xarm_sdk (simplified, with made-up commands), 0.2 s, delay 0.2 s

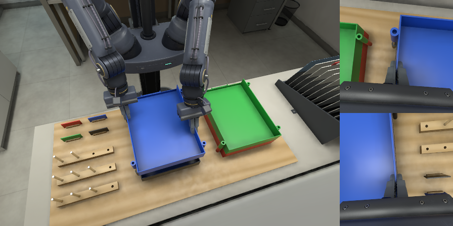R 472 -197 140, 26 1 -96, 1 -100 0, 3. L 600 41 139, 41 0 -91, 1 -100 0, 3. Base. Camera 861 -148 749, -50 17 -85, 28 96 3
right.set_servo_cartesian([471.7, -197.1, 139.7, -179.8, -15.3, 0.5])
right.set_gripper_position(22)
left.set_servo_cartesian([600.2, 41.3, 138.7, -179.9, -24.4, 0.5])
left.set_gripper_position(22)
base.move(0.0, 0.0, 0.0)

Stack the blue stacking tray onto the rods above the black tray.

right.set_servo_cartesian([471.2, -196.8, 137.2, -179.9, -14.9, 0.5])
right.set_gripper_position(230)
left.set_servo_cartesian([601.3, 42.7, 137.6, -180.0, -24.8, 0.4])
left.set_gripper_position(331)
base.move(0.1, 0.1, 0.0)
